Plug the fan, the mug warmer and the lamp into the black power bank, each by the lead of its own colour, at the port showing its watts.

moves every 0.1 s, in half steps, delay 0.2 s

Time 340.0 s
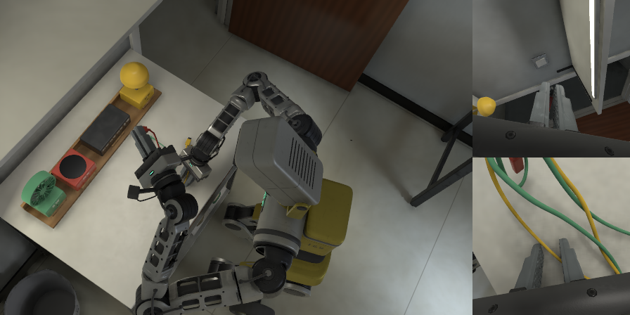C565 R499876392469591474437500578020e557831465 L470745374447491584551417523007e484804283

hold
R500498500500500500497
hold
R500500500500500500497
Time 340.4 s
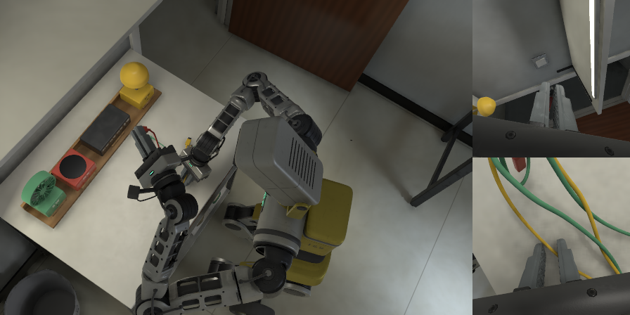C565 R499876392468591475437500578017e557831465 L470745374447491584551417523007e484804283

hold
R500500500500500500497
hold
R500500500500500500497
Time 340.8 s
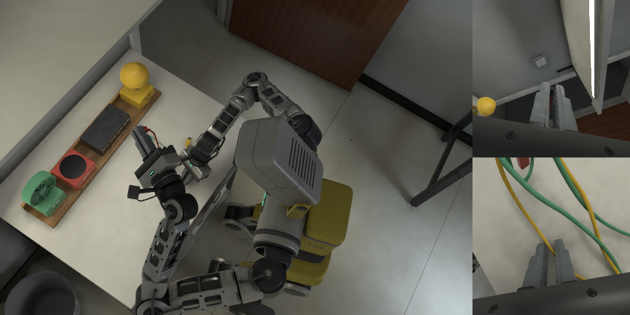C565 R499876392468591475437500578011e557831465 L470745374447491584551417523007e484804283

hold
hold
hold
hold
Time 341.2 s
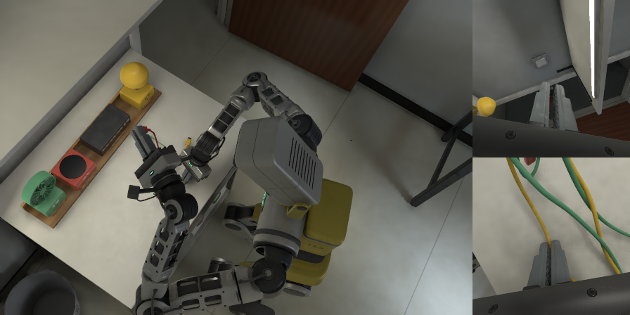C565 R499876392468591475437500578003e557831465 L470745374447491584551417523007e484804283

R500500500500500500507
hold
hold
hold
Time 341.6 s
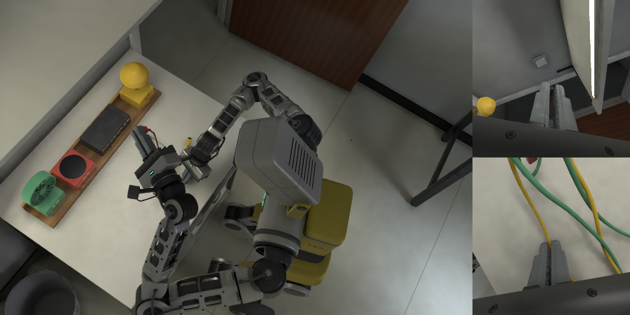C565 R499876392468591475437500578003e557831465 L470745374447491584551417523007e484804283

hold
hold
hold
hold
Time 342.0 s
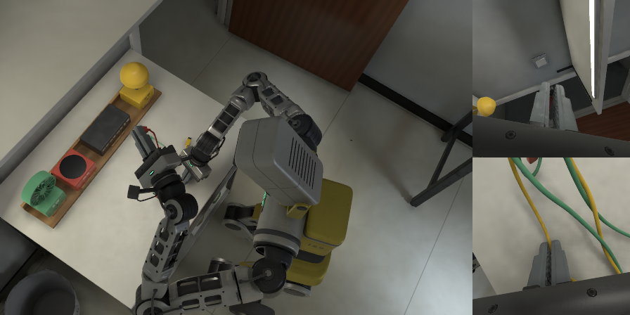C565 R499876392468591475437500578003e557831465 L470745374447491584551417523007e484804283

hold
hold
hold
hold
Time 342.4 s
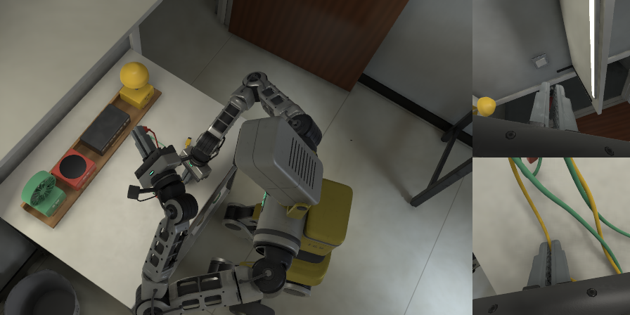C565 R499876392468591475437500578003e557831465 L470745374447491584551417523007e484804283

hold
hold
hold
hold
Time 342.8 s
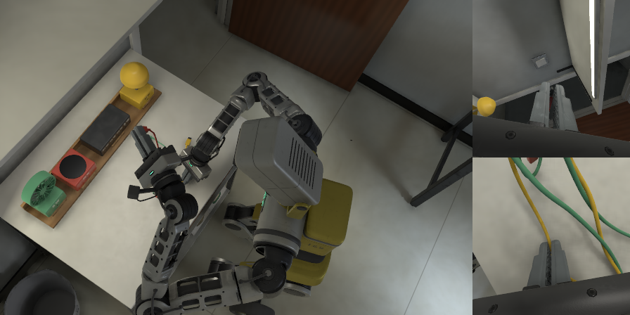C565 R499876392468591475437500578003e557831465 L470745374447491584551417523007e484804283

hold
hold
hold
hold
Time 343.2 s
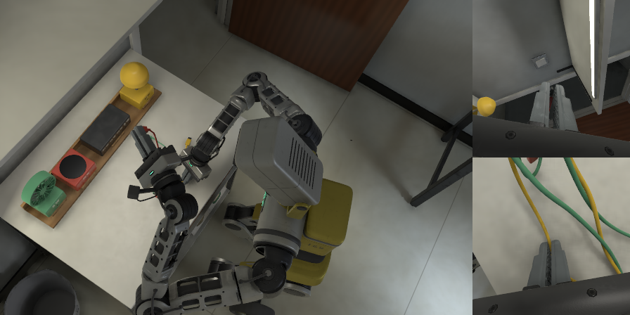C565 R499876392468591475437500578003e557831465 L470745374447491584551417523007e484804283

hold
hold
hold
hold
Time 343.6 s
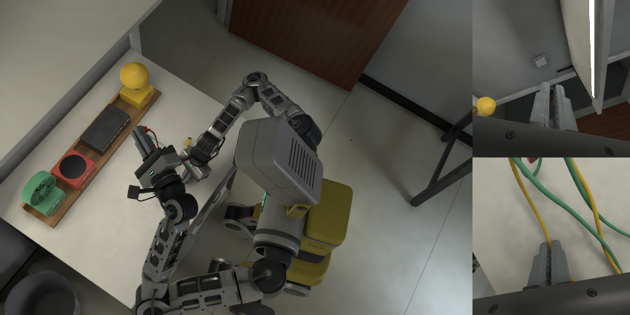C565 R499876392468591475437500578003e557831465 L470745374447491584551417523007e484804283

hold
hold
hold
hold
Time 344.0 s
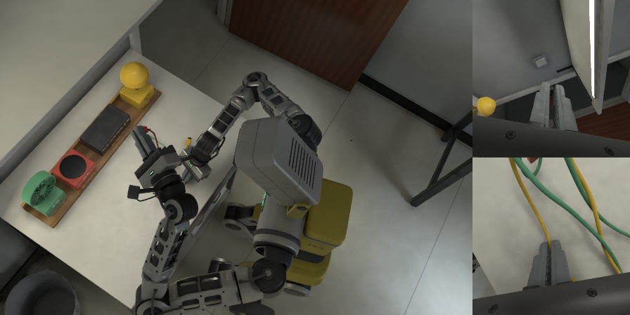C565 R499876392468591475437500578003e557831465 L470745374447491584551417523007e484804283

hold
hold
hold
hold
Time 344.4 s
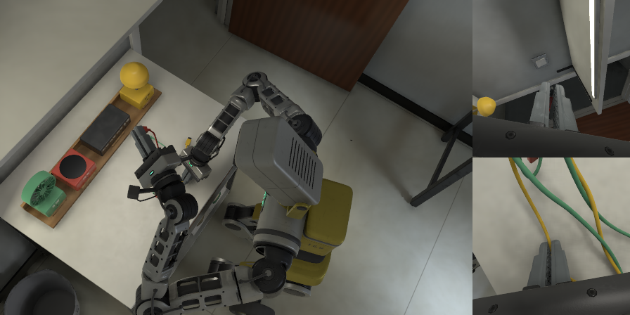C565 R499876392468591475437500578003e557831465 L470745374447491584551417523007e484804283

hold
hold
hold
hold
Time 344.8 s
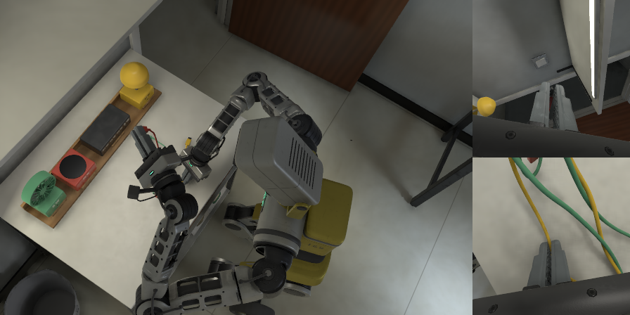C565 R499876392468591475437500578003e557831465 L470745374447491584551417523007e484804283

hold
hold
hold
hold
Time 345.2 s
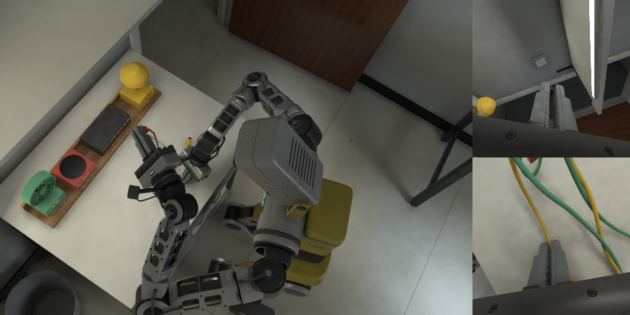C565 R499876392468591475437500578003e557831465 L470745374447491584551417523007e484804283

hold
hold
hold
hold
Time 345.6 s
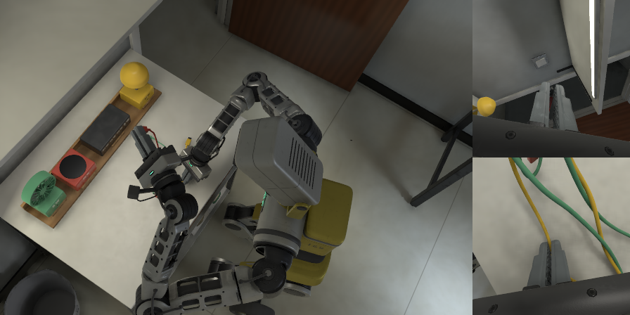C565 R499876392468591475437500578003e557831465 L470745374447491584551417523007e484804283

hold
hold
hold
hold
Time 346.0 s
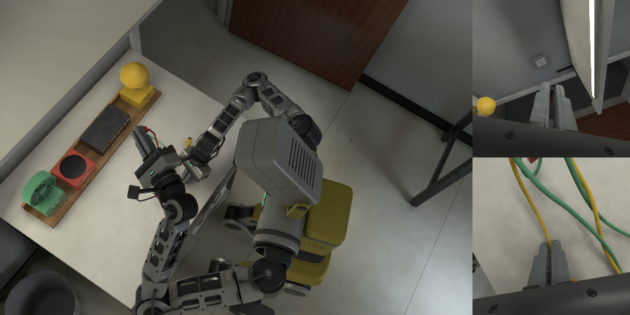C565 R499876392468591475437500578003e557831465 L470745374447491584551417523007e484804283

hold
hold
hold
hold
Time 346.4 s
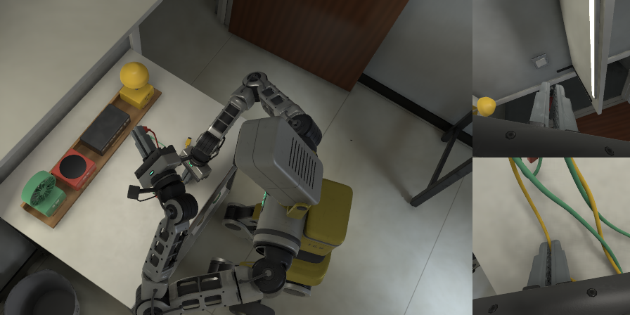C565 R499876392468591475437500578003e557831465 L470745374447491584551417523007e484804283

hold
hold
hold
hold
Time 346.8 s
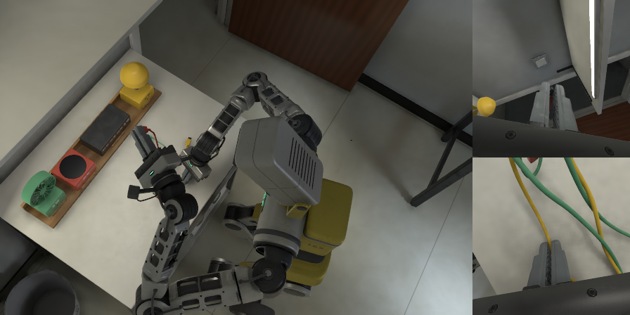C565 R499876392468591475437500578003e557831465 L470745374447491584551417523007e484804283

hold
hold
hold
hold
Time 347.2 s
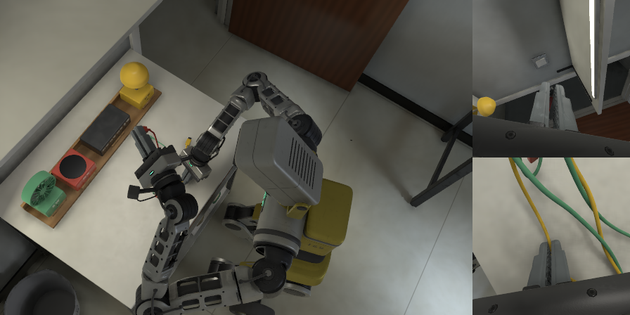C565 R499876392468591475437500578003e557831465 L470745374447491584551417523007e484804283

hold
hold
hold
hold
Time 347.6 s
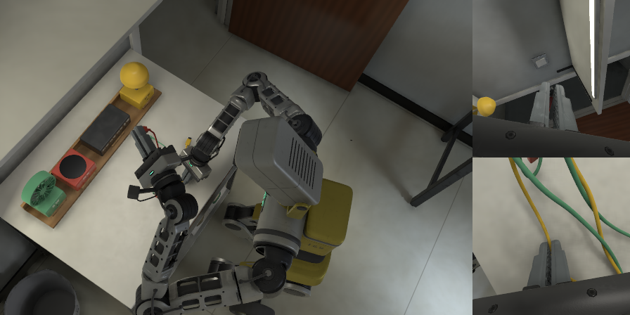C565 R499876392468591475437500578003e557831465 L470745374447491584551417523007e484804283

hold
hold
hold
hold
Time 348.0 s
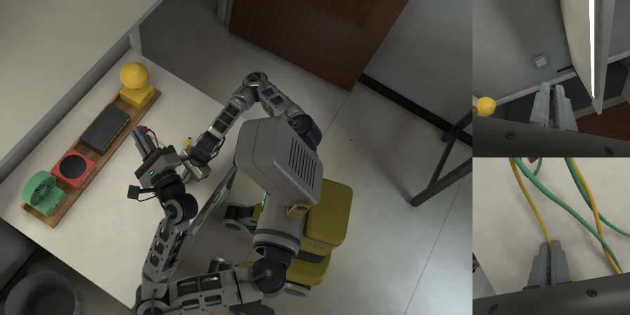C565 R499876392468591475437500578003e557831465 L470745374447491584551417523007e484804283

hold
hold
hold
hold
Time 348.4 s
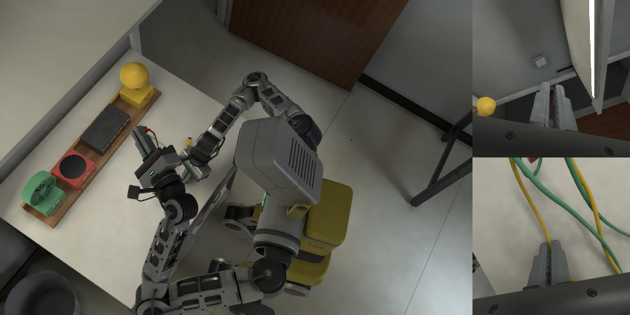C565 R499876392468591475437500578003e557831465 L470745374447491584551417523007e484804283

hold
hold
hold
hold
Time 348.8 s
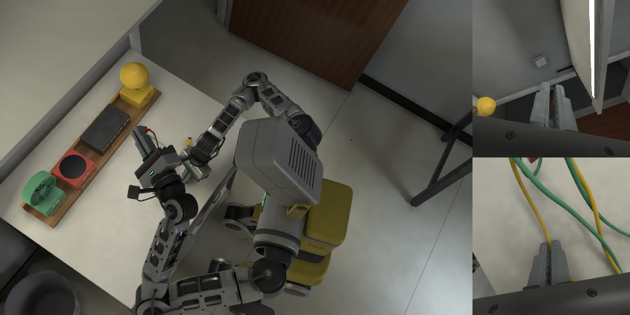C565 R499876392468591475437500578003e557831465 L470745374447491584551417523007e484804283

R500478500 L486516481496496493500
R501454502 L470534460494492487500
R500448506500502500500 L464542449493490483500e515510450
R501454513500504500500 L464544449491490481500
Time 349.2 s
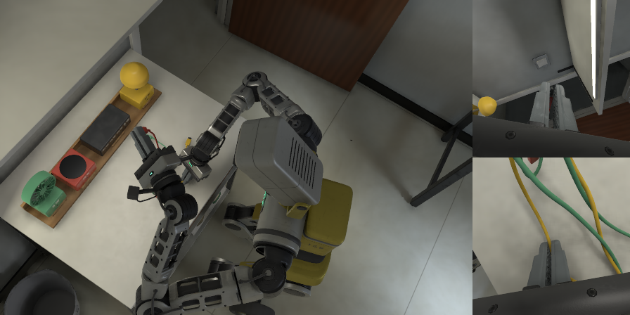C565 R499872392468591475437500578003e556829466 L468747372445495583547416526007e485806279

R501462526500506500500 L464544449490488482500
R502470536500510500500 L462544448491488484500
R501476544498514501500 L461544449493488483500
R502482551500516500500 L461544449491490481500
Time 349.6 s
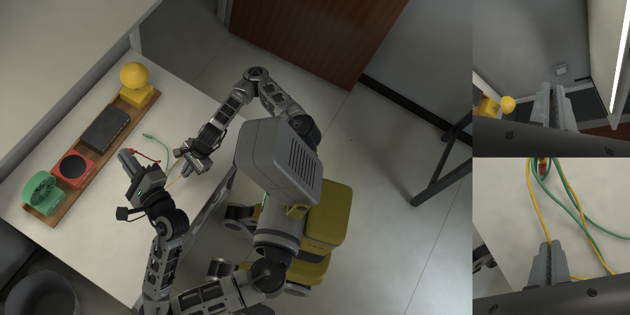C565 R499864395467591476439500579003e557825468 L461755362439506579535413534007e488807272

R502486554500516500500 L464544449491490481500
R501486555498516501500 L465544448493488483500
R502486557500516503500 L464544449493488483500
R503486556501516502500 L464544449491488481500
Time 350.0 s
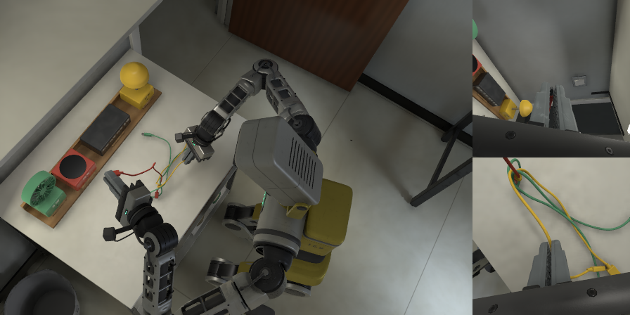C565 R500859406464591479449500586003e564820473 L453765351435519574520411541007e492809263

R502484554500516500500 L465544448491488481500
R502484557500516500500 L464544447493490483500
R502484557501518502500 L464544447493490483500
R503486556500518503500 L465544448490488482500
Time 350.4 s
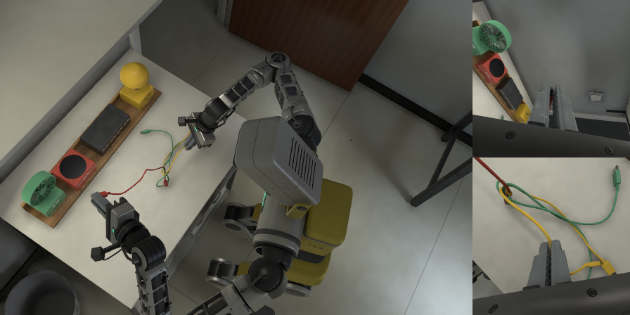C565 R500856418461591483459500591003e573815477 L445775339432533566504412548007e497811257

R503486556498516501500 L465544448490488482500
R503486556500516500500 L465544448491488481500
R502484557500516500500 L465544448493488483500
R502484557500516500500 L465544448493488483500
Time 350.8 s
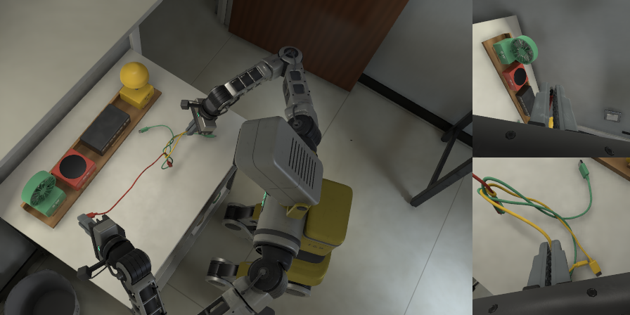C565 R501853430458590488471500596003e582810479 L437785328433546558489416553007e500811253

R502486557500516503500 L465542448491488481500e506494492
R503486556500518503500 L467542450491490481500e505494493
R504486553500516500500 L469538453492490485500e503494495
R502488548500514500500 L473534457494490487500
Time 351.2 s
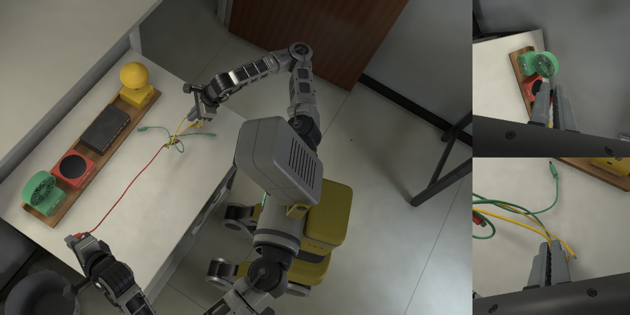C565 R502849444456590494485500599003e591803480 L428795315436560548470423556007e502810250

R502494533 L485518473495494491500
R505500514502504499500
R502502506 L499496493
hold
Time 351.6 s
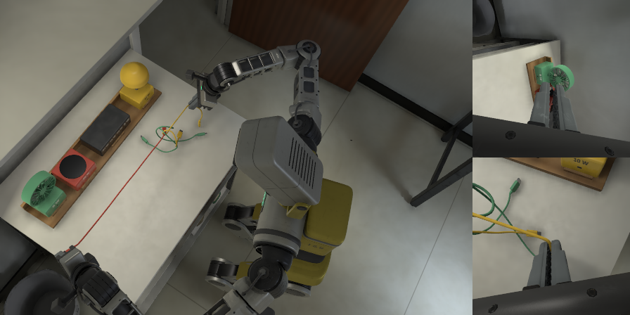C565 R502847452455589496492500600003e594801480 L424802309439567543461428557007e502810250

hold
hold
hold
hold
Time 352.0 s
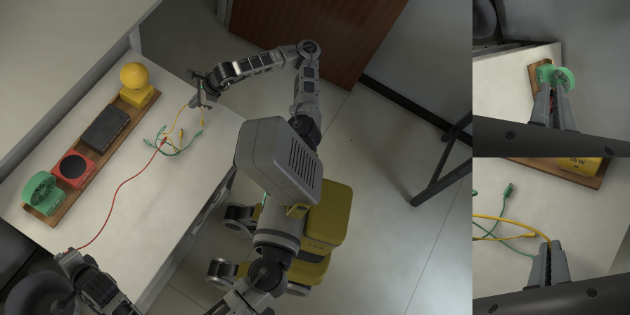C565 R502847452455589497493500600003e594801480 L424801308439567542461428558007e502810250

hold
hold
hold
hold
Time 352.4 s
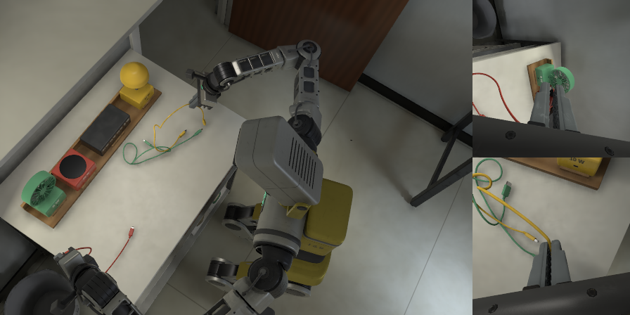C565 R502847452455589497493500600003e594801480 L424801308439567542461428558007e502810250

hold
hold
hold
hold
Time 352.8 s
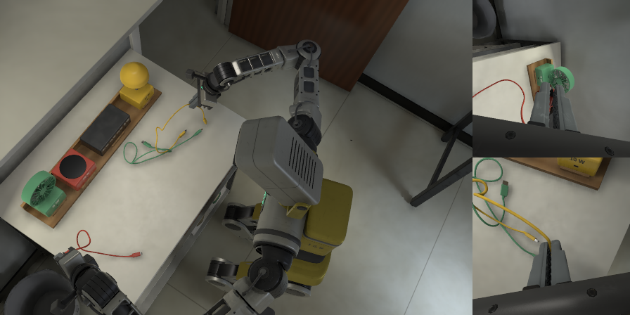C565 R502847452455589497493500600003e594801480 L424801308439567542461428558007e502810250

hold
hold
hold
hold
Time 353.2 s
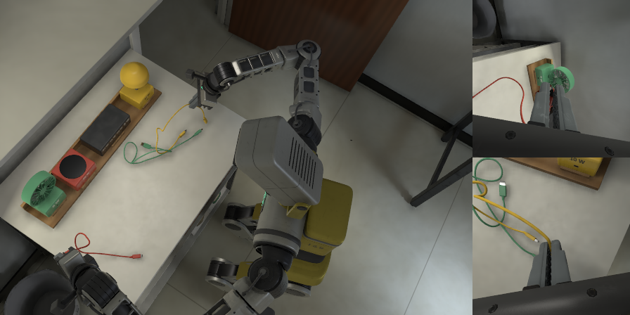C565 R502847452455589497493500600003e594801480 L424801308439567542461428558007e502810250

hold
R489486478498496501500
R476472454500492503500
R470466444500490503500
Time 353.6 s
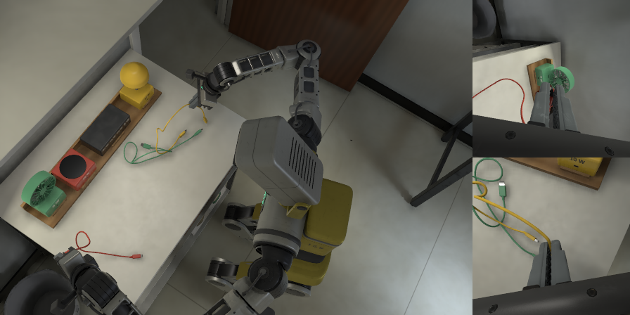C565 R502847452455589497493500600003e592802480 L424801308439567542461428558007e502810250

R468466443498488501500
R468466443498488501500
R468466443500488503500
R468466443498488504500
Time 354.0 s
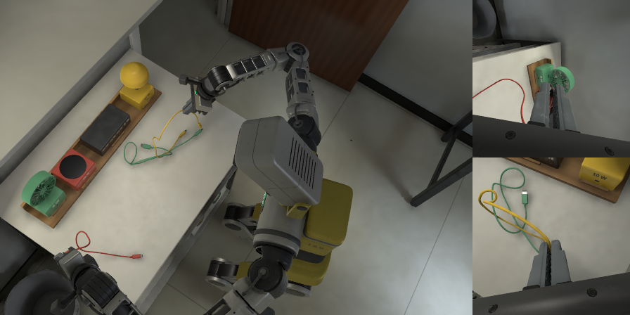C565 R496840441454589493486500599003e583806479 L424801308439567542461428558007e502810250

R470466444498488504500
R470466444500488503500
R468466443500490503500
R470466444497490503500
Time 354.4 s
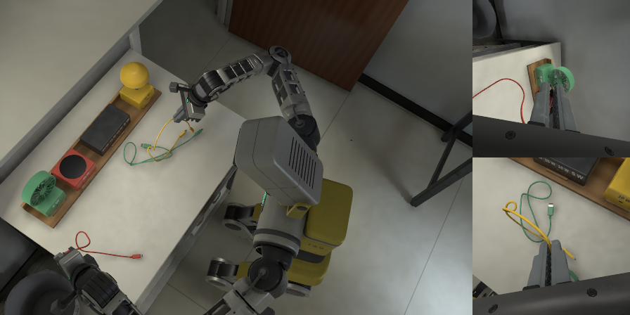C565 R489832427453587488476501597003e565810476 L424801308439567542461428558007e502810250

R473464444497488503500
R474462443500488503500
R475462444500490503500
R478460448498490504500
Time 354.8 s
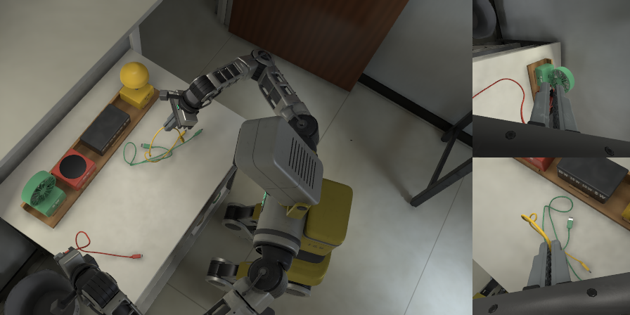C565 R482824415453586483467501595003e551808470 L424801308439567542461428558007e502810250

R481458448498490504500
R482454449498490501500
R484454448498490501500
R486452451500490503500
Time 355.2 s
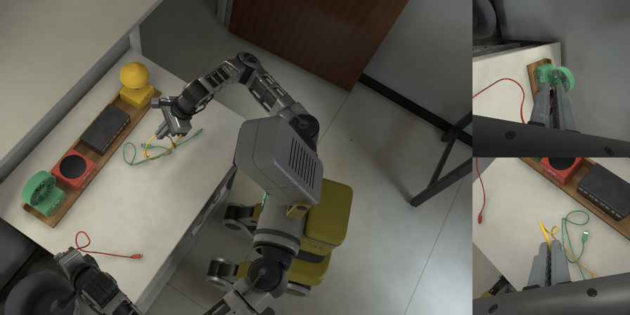C565 R477815403452585479460501592003e539804463 L424801308439567542461428558007e502810250

R489450451500490503500
R490448453498492504500
R493446453497492503500
R495444454498492501500
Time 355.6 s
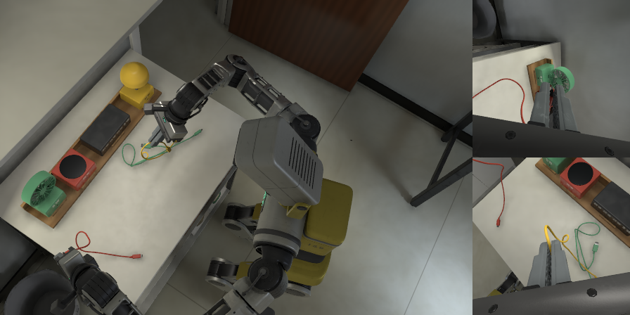C565 R475806393453585475454501589003e533799458 L424801308439567542461428558007e502810250

R497444454500492503500
R497444454500492503500
R497442454498492501500
R497442454498492501500
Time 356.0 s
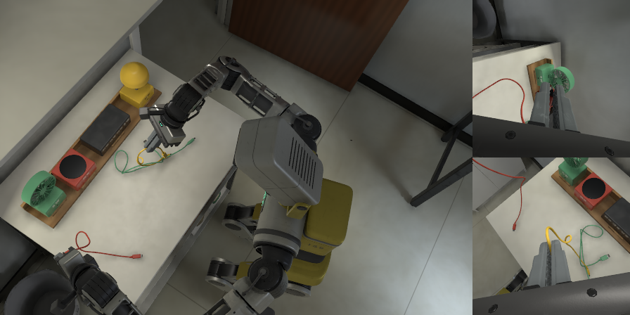C565 R473792382453584472448500586003e525789447 L424801308439567542461428558007e502810250

R497444454498492504500
R497444454498492504500
R497444457500492503500
R497446460498492501500
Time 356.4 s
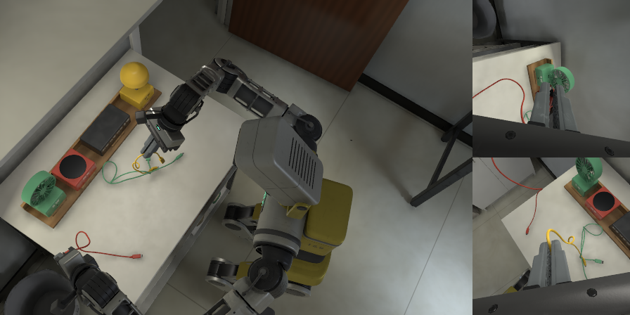C565 R473781373454583468444500583003e522782441 L424801308439567542461428558007e502810250

R498454464498492501500
R500472479
hold
hold
